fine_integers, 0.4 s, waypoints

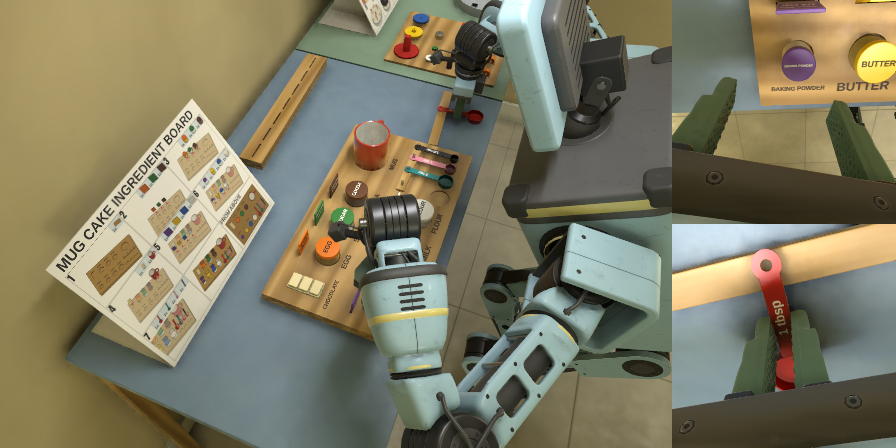R 365 -312 23, 0 -1 -100, 7 -100 1, 13. L 367 325 146, 0 0 -100, -28 -96 0, 70. Base. Camera 277 747 941, 22 -54 -81, -93 -37 -1
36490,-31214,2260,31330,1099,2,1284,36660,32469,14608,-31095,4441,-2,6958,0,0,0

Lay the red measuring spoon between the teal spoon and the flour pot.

36874,-24773,6128,31338,822,30,0,36667,32485,14607,-31097,4440,-5,6958,17,15,-1
